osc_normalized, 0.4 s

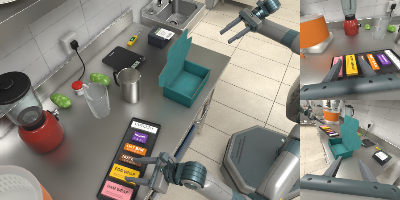R 533 -107 196, 61 62 -50, 73 -68 5, 66. L 671 711 105, 83 8 -55, 10 -100 1, 66. Base. Camera 460 981 968, 27 -55 -79, -91 -42 -1

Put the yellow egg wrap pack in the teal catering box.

[0.053, -0.031, 0.036, -0.032, 0.113, -0.291, 0.03, 0.006, 0.006, -0.064, -0.003, 0.005, 0.003, -0.03, 0.000, 0.000, 0.000]
